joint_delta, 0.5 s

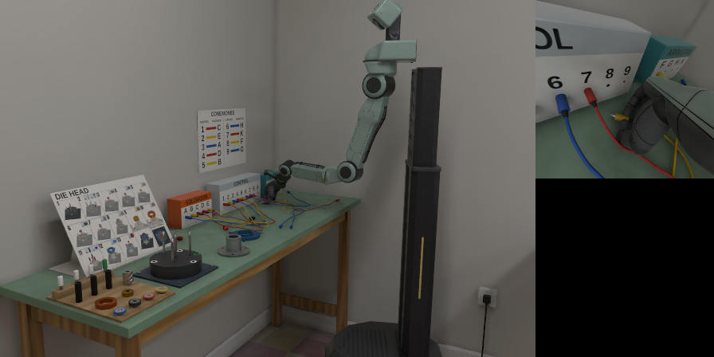R joints 25 12 81 -17 -56 58, 633 -283 -2, 32 11 -94, 32 -95 0, 0, tips 22 40 129, 25 66 130, 8 53 80, -13 49 71. Torso joints 758. Base. Camera 202 2208 586, 16 -97 -18, -99 -16 0

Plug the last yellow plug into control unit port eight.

R495472593492402537500t501510496i502491495m500501496r500501496 B500500500
